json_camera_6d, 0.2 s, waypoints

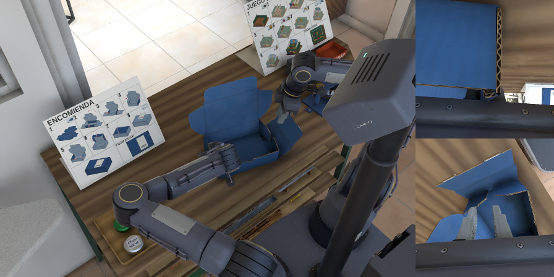R 242 -74 1387, -16 59 79, 0 80 -60, 24. L 8 53 1435, -22 -2 97, -94 29 -21, 9. Base. Camera 1150, -3 -65 -76
{"right": {"position": [0.242, -0.074, 1.387], "rotation": [0.986, 0.099, 0.131, 0.000, 0.798, -0.603], "gripper": 0.024}, "left": {"position": [0.008, 0.053, 1.435], "rotation": [0.273, 0.958, 0.085, -0.936, 0.285, -0.205], "gripper": 0.009}, "base": [0.000, 0.000, 0.000]}

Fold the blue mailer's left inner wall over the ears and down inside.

{"right": {"position": [0.271, -0.086, 1.396], "rotation": [0.943, 0.319, 0.093, -0.207, 0.783, -0.586], "gripper": 0.014}, "left": {"position": [0.008, 0.053, 1.437], "rotation": [0.273, 0.957, 0.095, -0.936, 0.287, -0.205], "gripper": 0.008}, "base": [0.000, 0.000, 0.000]}
